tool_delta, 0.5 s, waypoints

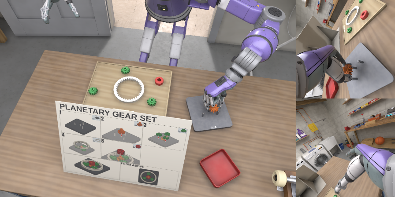R -332 630 752, 19 53 -82, -97 0 -23, 96, tips 15 -12 123, 21 106 124, 4 106 125, -13 107 122. L 258 840 476, 7 91 -40, 98 0 18, 19, tips 15 -22 124, 15 -67 125, 6 -45 64, -10 -43 56. Base. Camera 905, 0 85 52, 100 0 0

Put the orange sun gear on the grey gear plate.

L508494502498503501485t501484497i503515496m500500500r500501500
